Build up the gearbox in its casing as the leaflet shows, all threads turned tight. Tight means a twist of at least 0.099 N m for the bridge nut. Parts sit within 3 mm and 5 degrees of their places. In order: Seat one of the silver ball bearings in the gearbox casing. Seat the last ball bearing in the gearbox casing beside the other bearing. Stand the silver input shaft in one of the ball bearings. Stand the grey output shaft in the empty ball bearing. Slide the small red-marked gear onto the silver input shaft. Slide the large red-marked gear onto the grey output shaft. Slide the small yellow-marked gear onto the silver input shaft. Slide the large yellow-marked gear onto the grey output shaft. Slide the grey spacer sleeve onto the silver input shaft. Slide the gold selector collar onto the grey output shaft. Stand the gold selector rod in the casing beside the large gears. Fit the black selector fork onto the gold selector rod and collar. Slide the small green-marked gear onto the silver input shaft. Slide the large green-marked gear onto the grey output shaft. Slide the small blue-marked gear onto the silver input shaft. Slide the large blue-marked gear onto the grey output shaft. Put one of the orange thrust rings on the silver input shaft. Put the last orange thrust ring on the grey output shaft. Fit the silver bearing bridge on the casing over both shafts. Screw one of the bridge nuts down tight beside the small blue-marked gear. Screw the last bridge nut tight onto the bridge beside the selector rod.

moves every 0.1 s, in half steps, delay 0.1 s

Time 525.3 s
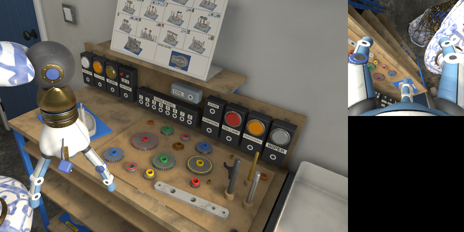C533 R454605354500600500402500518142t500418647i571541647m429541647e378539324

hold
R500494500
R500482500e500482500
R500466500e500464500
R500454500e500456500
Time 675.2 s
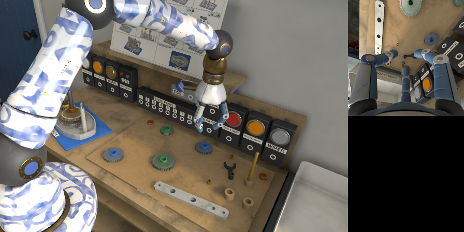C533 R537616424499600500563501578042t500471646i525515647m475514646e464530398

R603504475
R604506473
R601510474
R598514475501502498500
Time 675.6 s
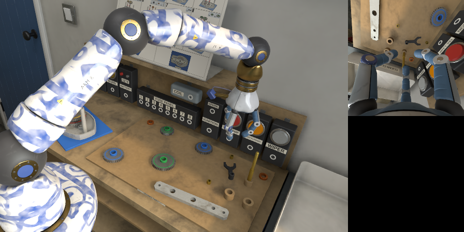C533 R557617418499600500564501577042t500471646i525515647m475514646e477540398

R581522481
R560528485
R533524494
R514518497
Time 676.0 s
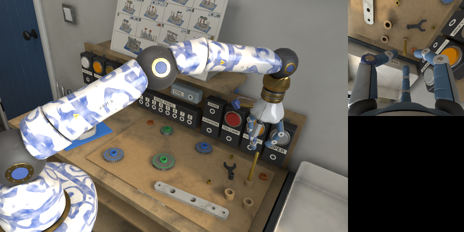C533 R573622414499600500564501577042t500471646i525515647m475514646e495560392

R504510500
hold
hold
R499500502
hold
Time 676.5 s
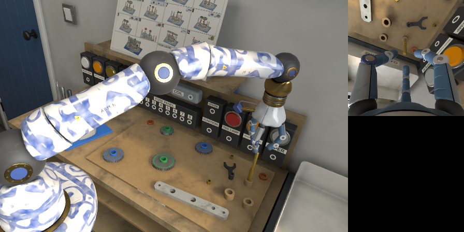C533 R574624414500600500564500577042t500471646i525515647m475514646e495560392

hold
hold
R499510497t500505500i495497500m504497500
R500524496t500511500i490494500m509495500
R499534497t500502499i496498499m503498499
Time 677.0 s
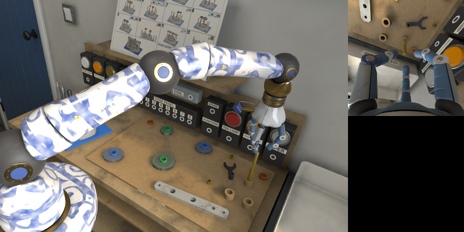C533 R573625414500600500564500577037t500474646i523513647m477513646e495560393

R499538497t500506498i492495497m508495497
R498534499t500504500i497498500m503498500
R498526499t500502501m502499501
R500516500t500502501m501500501
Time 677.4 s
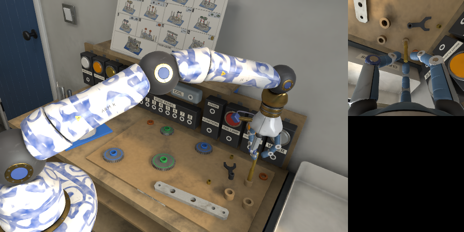C533 R573632413500600500564500577021t500481645i516509645m484509645e495561394

R500508500t500502499i496498498m503498499
R500504500t500501500i499500500m501500500
Rt500501499i497498499m502499499
Rt500504499i494496498m505497498
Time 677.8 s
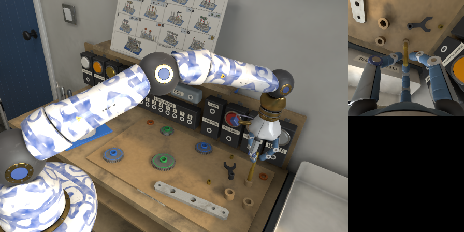C533 R573635413500600500564500577018t500483646i514508646m485508646e495561394

Rt500499500i500499500m500500501
Rt500499501i501500501
Rt500502502i499500502m501499502
Rt500503501m503498501
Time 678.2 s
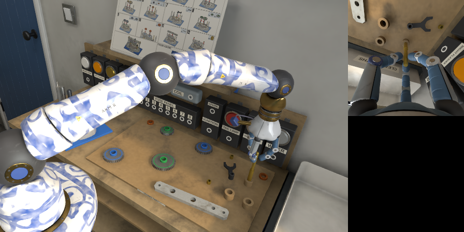C533 R573635413500600500564500577016t500483646i512507646m486508646e495561394

Rt500505500i496498500m504498500
Rt500506500i495497500m505497500
Rm505497500
Rt500503498i496497497m505497497
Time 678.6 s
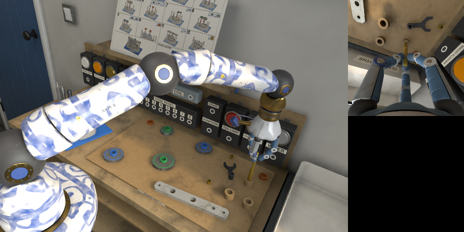C533 R573635413500600500564500577007t500488647i509505647m489506648e495561394

Rt500509494i488493491m513493491
Rt500515490i481489485m520489485
Rt500516490i479489485m521488485
R500496500i480489486
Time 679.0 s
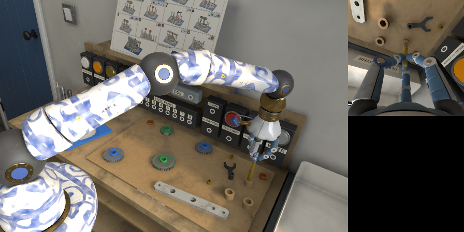C533 R573635413500600500564500577004t500489646i508504646m491505646e495561394

R500486500
R500472500
R500452500
R498432499
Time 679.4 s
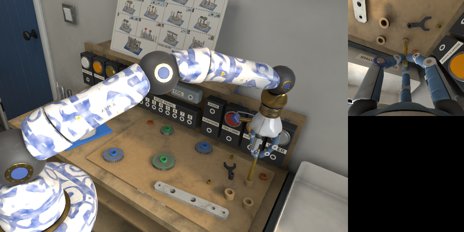C533 R573631413500600500564500577004t500489646i508504646m491505646e495561394

R496412499
R490400494
R469404485
R442418479e437412507
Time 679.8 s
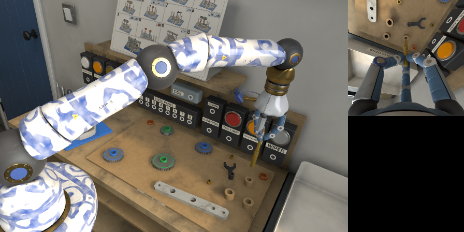C533 R572612412500600500564500577004t500490645i508504646m491505646e494556391

R416446477e412398510
R401470479
R394486496
R392490517
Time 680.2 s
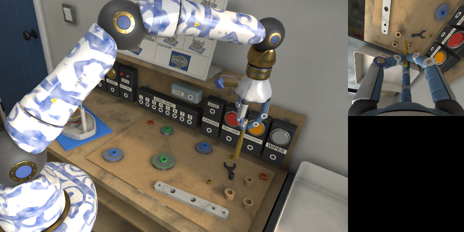C533 R553602408501600501564499577004t500490645i508504646m491505646e476535391

R393490535
R397490542
R399490548
R403490554
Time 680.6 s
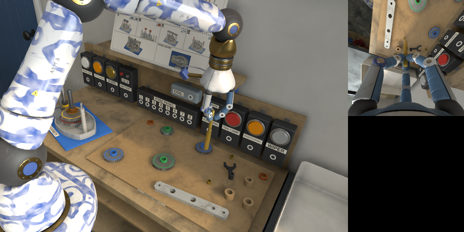C533 R531600416501600501564499577004t500490645i508504646m491505646e457522389

R403490558
R406490557
R405490559
R407490560
